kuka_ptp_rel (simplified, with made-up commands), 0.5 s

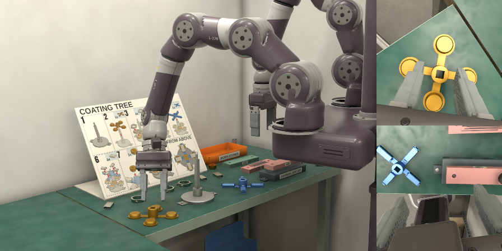R joints -12 9 26 126 0 20 12, 323 -134 171, 0 0 -100, 0 -100 0, 94. L joints 6 47 24 87 -35 40 -31, 417 309 57, -24 35 -90, 83 55 0, 42. Torso joints 727. Base. Camera -443 1281 519, 59 -78 -20, -80 -60 -3

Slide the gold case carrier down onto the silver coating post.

R: PTP_REL {A1 0.00, A2 -0.05, A3 0.02, A4 0.06, A5 0.00, A6 -0.05, A7 0.00}
L: PTP_REL {A1 0.21, A2 4.77, A3 0.69, A4 -3.61, A5 -1.70, A6 -1.61, A7 1.34}
